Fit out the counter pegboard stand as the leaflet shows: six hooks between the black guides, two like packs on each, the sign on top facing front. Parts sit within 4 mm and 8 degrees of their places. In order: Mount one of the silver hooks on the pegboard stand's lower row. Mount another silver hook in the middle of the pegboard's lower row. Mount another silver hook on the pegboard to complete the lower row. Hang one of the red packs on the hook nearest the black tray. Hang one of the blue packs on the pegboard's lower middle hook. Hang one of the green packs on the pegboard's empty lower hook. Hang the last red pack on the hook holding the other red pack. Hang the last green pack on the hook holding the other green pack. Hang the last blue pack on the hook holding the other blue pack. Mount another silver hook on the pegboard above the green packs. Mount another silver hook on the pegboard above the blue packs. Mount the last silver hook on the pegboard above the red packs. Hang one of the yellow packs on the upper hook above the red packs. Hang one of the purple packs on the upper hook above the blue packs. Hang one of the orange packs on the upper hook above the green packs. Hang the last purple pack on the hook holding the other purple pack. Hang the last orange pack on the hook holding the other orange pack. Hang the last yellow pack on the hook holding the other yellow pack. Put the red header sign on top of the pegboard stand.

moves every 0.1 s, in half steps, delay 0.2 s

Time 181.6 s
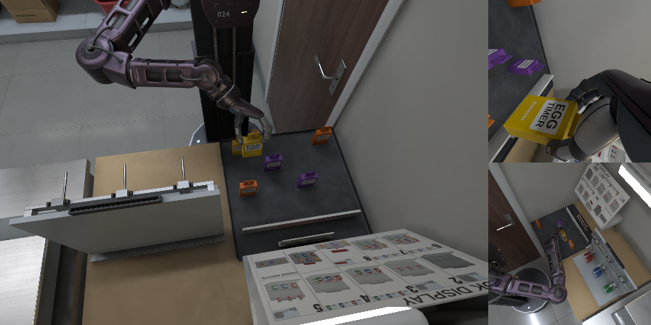C563 R505658346511574434599500515048t513510604i518570605m503571605r489564602l477566592e414624385

R393470461
R395470459
R401470456
R411474456
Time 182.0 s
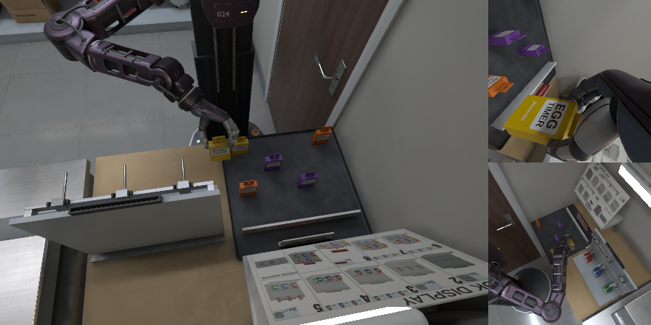C563 R483652339511574434599499515048t513510604i518570605m503571605r489564602l477566592e399616395

R433482459
R461490467498498502500
R483496480
hold
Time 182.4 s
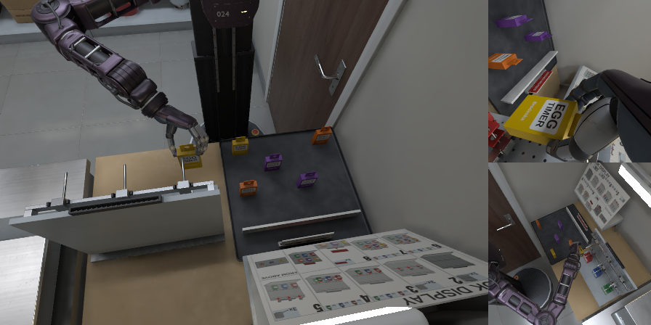C563 R469648331511574433599500516048t513510604i518570605m503571605r489564602l477566592e395614400

hold
hold
hold
hold
R505498491502502498500
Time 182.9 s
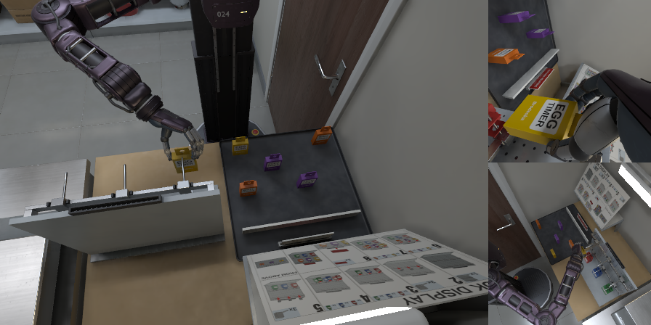C563 R468648330511574433599500516048t513510604i518570605m503571605r489564602l477566592e395614400

R506496483504502497500
R507498477
R506498473
R507500467e521496477
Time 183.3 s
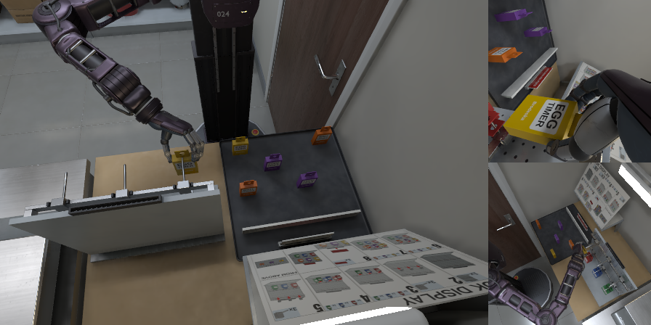C563 R469648327511575434599499515048t513510604i518570605m503571605r489564602l477566592e397614398

R509500462
R510500460
R510502460
R509504466t500521497m501492499
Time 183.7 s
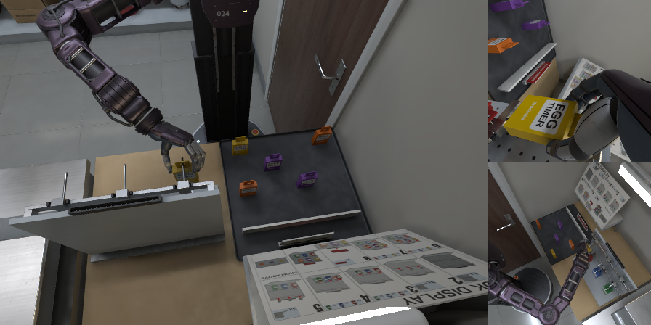C563 R470648319511575435599499515048t513510604i518570605m503571605r489564602l477566592e401614393

R506504475
R504502487
hold
hold
